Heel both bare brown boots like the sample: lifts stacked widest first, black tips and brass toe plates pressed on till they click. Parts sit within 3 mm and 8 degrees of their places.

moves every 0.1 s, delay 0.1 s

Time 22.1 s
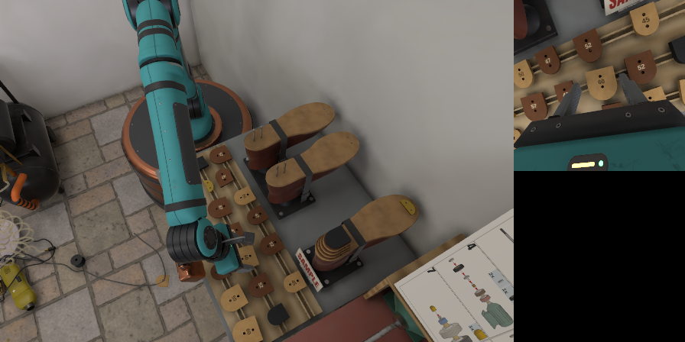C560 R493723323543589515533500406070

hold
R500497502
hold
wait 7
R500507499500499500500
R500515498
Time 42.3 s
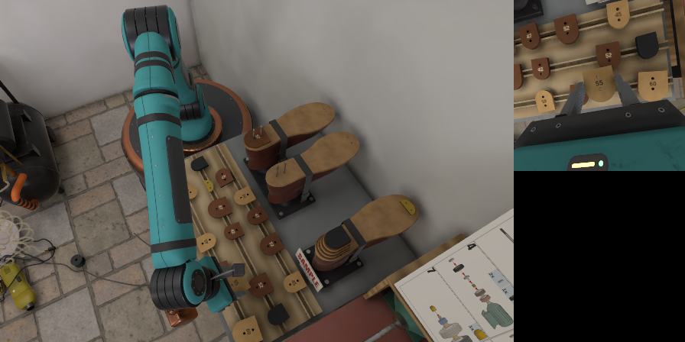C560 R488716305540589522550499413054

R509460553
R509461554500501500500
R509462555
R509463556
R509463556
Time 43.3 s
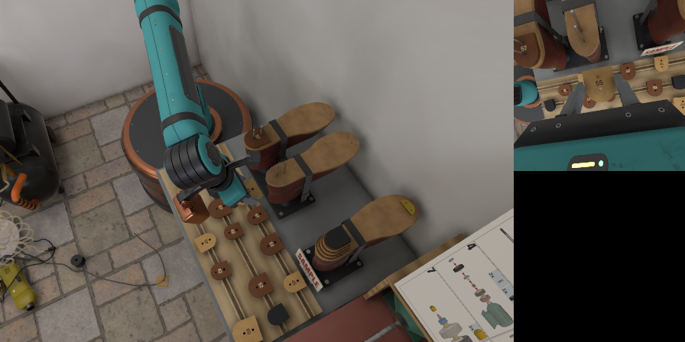C560 R495684352540589521548499412054

R508477561
R508480563
R508484563500501499500
R507489561
R506494554
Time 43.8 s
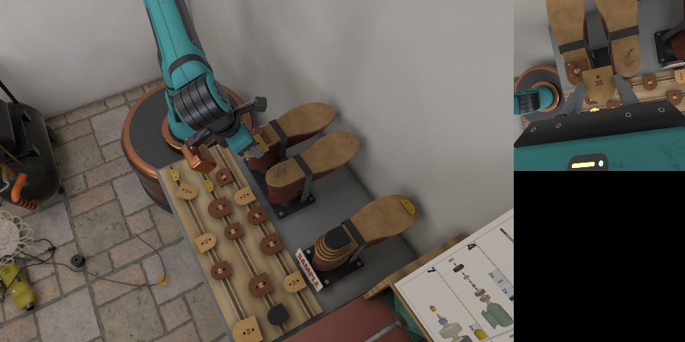C560 R499675379541589520547499412054

R504501540
R503506524501499500500
R501506512
hold
hold
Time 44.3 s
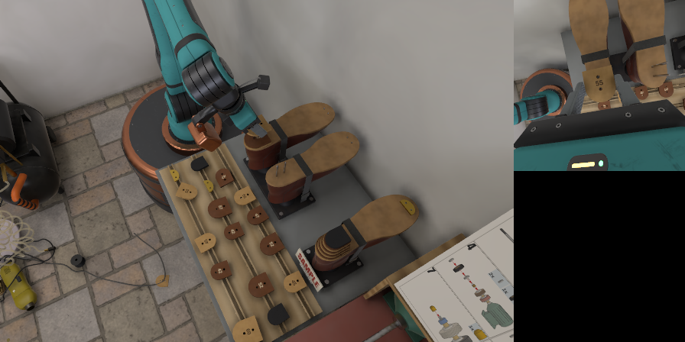C560 R501677392541589521547499412054

hold
hold
R500500500500501500490
R500502500
R500503500
R500504500
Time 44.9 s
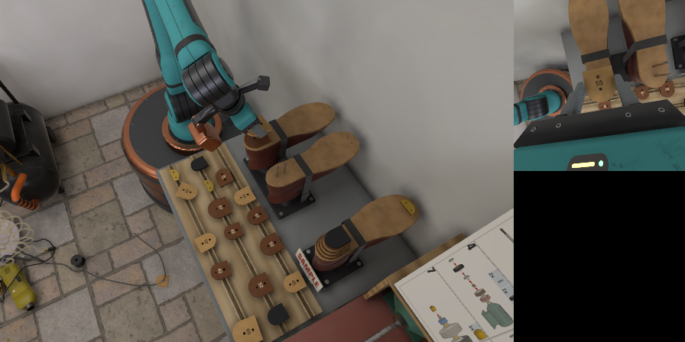C560 R501677392541589521547499411054

R499505500
R499507501
R499511501
R500515501
R500519501
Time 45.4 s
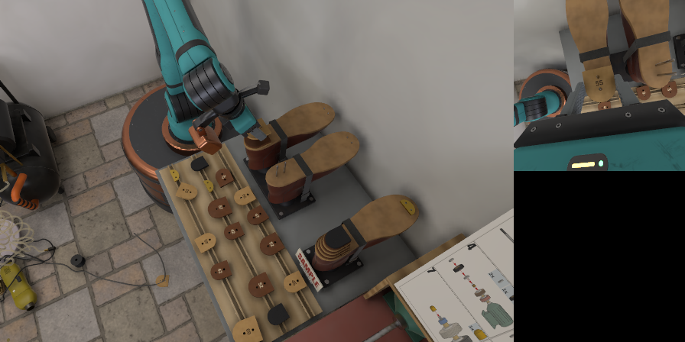C560 R500681392541589521546499411054

R500519501
R499514501
R499509501500500501510
R499504501500500501509
hold
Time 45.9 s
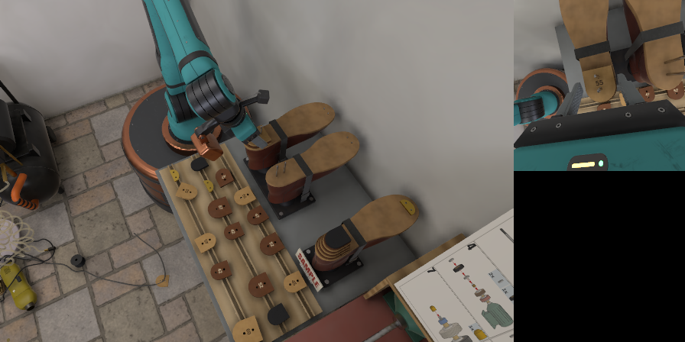C560 R500688392541589521547500411064

hold
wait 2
R497494498
R493488494
R487484483
R484484471
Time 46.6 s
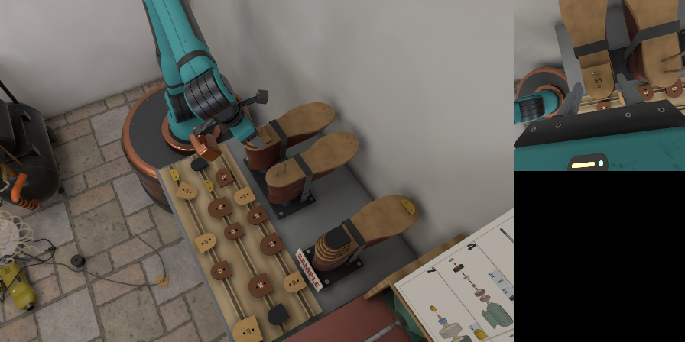C560 R499686391540589521546500411063

R486493456499500500500
R491505447499499501500
R498519443
R505528443499499501500
R511534447499499502500
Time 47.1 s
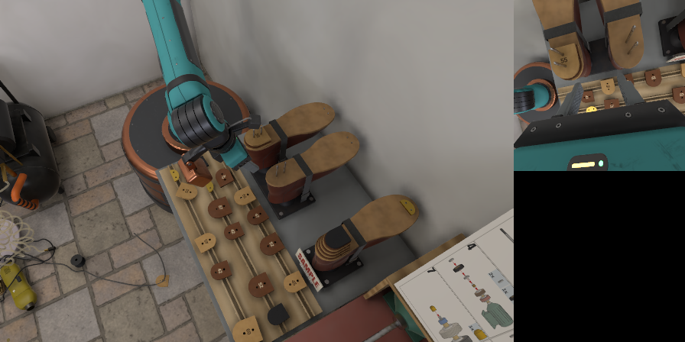C560 R495687370539590521547500412063

R515537450
R518539452499499502500
R519540453
R520540454498500501500
R520540455498500501500
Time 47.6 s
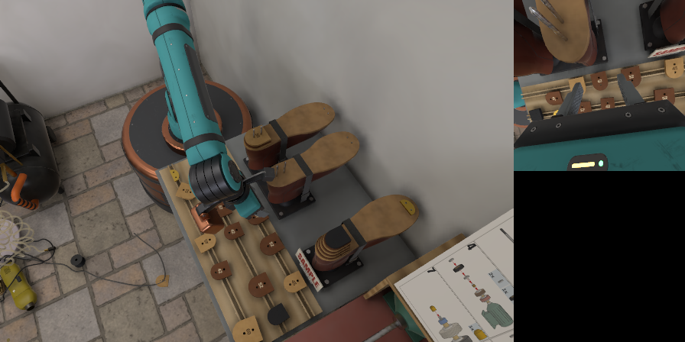C560 R502704348537591521549500413063

R519539459
R517537464
R512530475
R507521486
R503510495
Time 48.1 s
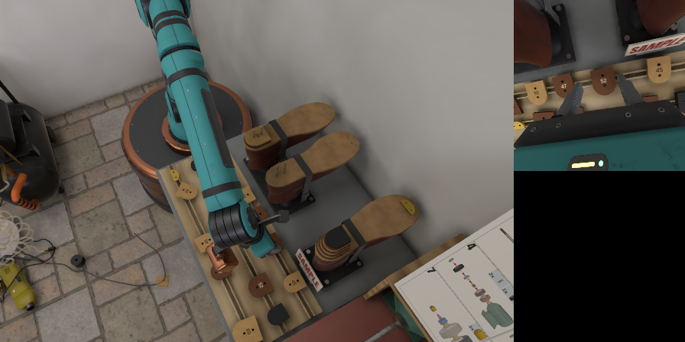C560 R510720332536591520549500413063

R501503499
hold
hold
R502508501500500501500
R503515501
R503518501
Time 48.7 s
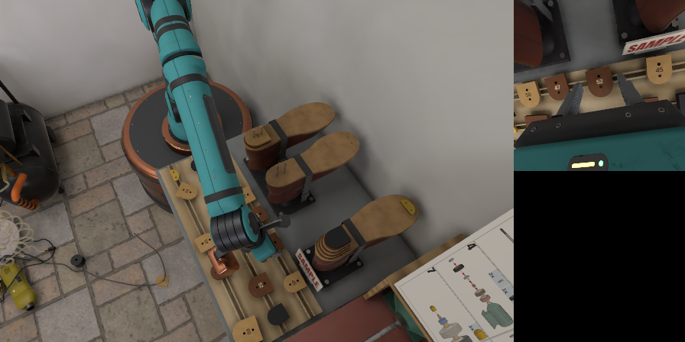C560 R510723331536591520549500413063

R501514501
R500507501
hold
hold
R500499501500500500478
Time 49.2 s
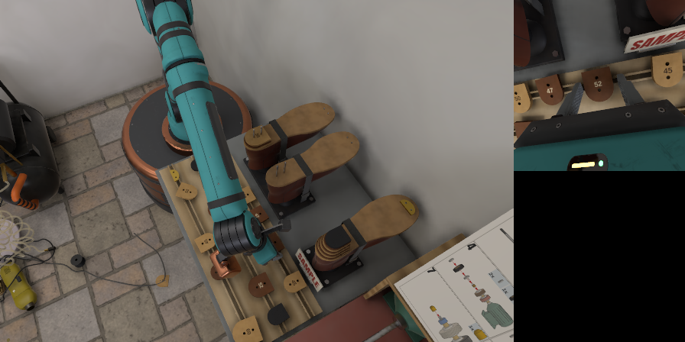C560 R511729331535591520549500413063

hold
hold
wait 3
R499492502500500500508
R498484504
R494469510
